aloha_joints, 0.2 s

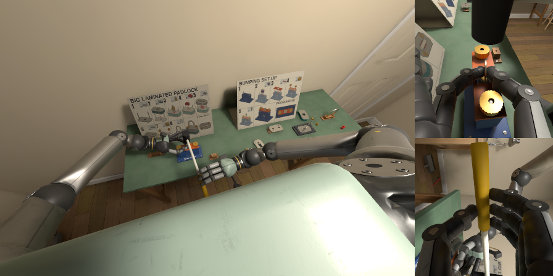R joints 35 66 -90 118 -10 35 22, 274 -45 1027, -9 99 -11, -11 10 99, 12, tips 0 -16 145, 23 14 145, 0 14 146, -23 13 146. L joints 41 30 -61 70 -58 34 99, 486 -6 955, -17 -94 -30, -98 19 -3, 0, tips 0 10 145, 23 -87 142, 0 -4 146, -23 -81 144. Torso joints 888. Base. Head -16 58. Camera 121 -21 1600, 50 -15 -85, -28 -96 0
[0.710, 0.531, -1.064, 1.213, -1.020, 0.593, 1.732, 0.00, 0.000, 0.010, 0.145, 0.023, -0.087, 0.142, 0.000, -0.004, 0.146, -0.023, -0.081, 0.144, 0.603, 1.145, -1.576, 2.063, -0.168, 0.603, 0.392, 0.09, 0.000, -0.016, 0.145, 0.023, 0.014, 0.145, 0.000, 0.014, 0.146, -0.023, 0.013, 0.146, 0.888, 0.000, 0.000, 0.000, -0.286, 1.021]

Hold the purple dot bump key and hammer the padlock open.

[0.711, 0.530, -1.065, 1.211, -1.019, 0.591, 1.733, 0.00, 0.000, 0.002, 0.141, 0.023, -0.086, 0.142, 0.000, 0.007, 0.140, -0.023, -0.079, 0.145, 0.603, 1.145, -1.577, 2.062, -0.167, 0.604, 0.388, 0.00, 0.000, 0.005, 0.134, 0.023, 0.003, 0.141, 0.000, 0.002, 0.142, -0.023, 0.003, 0.142, 0.889, 0.000, 0.000, 0.000, -0.284, 1.019]
